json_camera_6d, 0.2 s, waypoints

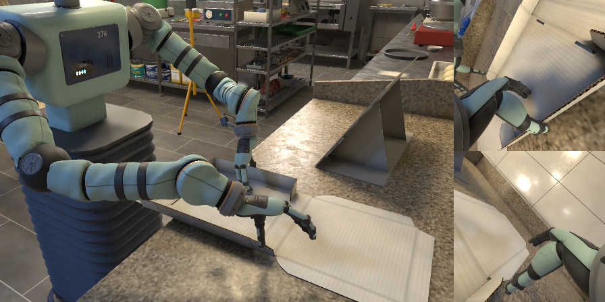R 110 162 663, 44 84 33, 87 -32 -37, 81, tips 13 -10 103, 18 85 105, 4 89 105. L 63 72 940, 34 76 56, 30 -65 70, 64, tips 13 -1 105, 18 -78 105, 3 -79 105. Base. Camera 516, -1 -89 -45
{"right": {"position": [0.110, 0.162, 0.663], "rotation": [0.204, -0.446, 0.871, 0.874, -0.318, -0.367], "gripper": 0.081, "thumb": [0.013, -0.010, 0.103], "index": [0.018, 0.085, 0.105], "middle": [0.004, 0.089, 0.105]}, "left": {"position": [0.063, 0.072, 0.940], "rotation": [-0.892, 0.071, 0.447, 0.299, -0.649, 0.700], "gripper": 0.064, "thumb": [0.013, -0.001, 0.105], "index": [0.018, -0.078, 0.105], "middle": [0.003, -0.079, 0.105]}, "base": [0.000, 0.000, 0.000]}

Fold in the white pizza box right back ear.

{"right": {"position": [0.110, 0.164, 0.662], "rotation": [0.212, -0.445, 0.870, 0.873, -0.313, -0.373], "gripper": 0.081, "thumb": [0.013, -0.010, 0.104], "index": [0.018, 0.088, 0.105], "middle": [0.004, 0.089, 0.105]}, "left": {"position": [0.063, 0.081, 0.945], "rotation": [-0.891, 0.065, 0.450, 0.296, -0.668, 0.682], "gripper": 0.065, "thumb": [0.015, -0.008, 0.106], "index": [0.022, -0.093, 0.102], "middle": [0.003, -0.079, 0.105]}, "base": [0.000, 0.000, 0.000]}
